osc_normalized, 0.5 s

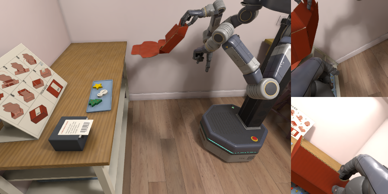R 500 -201 1007, 56 -3 -83, 83 -4 56, 0, tips 17 41 124, 25 53 125, 7 53 124, -10 43 56, -22 42 51. L 455 128 888, 0 0 -100, -20 98 0, 59, tips 15 5 124, 15 -94 127, 7 -44 74, -10 -40 66, -21 -39 59. Base. Camera 792 916 1310, -2 -78 -63, -100 4 -2

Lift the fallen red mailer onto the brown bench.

[0.003, -0.004, 0.015, 0.000, 0.000, 0.000, 1.00, 0.000, 0.000, 0.000, 0.000, -0.007, -0.005, 0.002, 0.003, 0.008, 0.000, 0.000, 0.000, 0.000, 0.000, 0.000, 0.000, -0.006, 0.014, 0.000, 0.000, 0.000, -0.22, 0.000, 0.000, 0.000, 0.000, 0.000, 0.000, 0.000, 0.000, 0.000, 0.000, 0.000, 0.000, 0.000, 0.000, 0.000, 0.000, 0.000, 0.000]
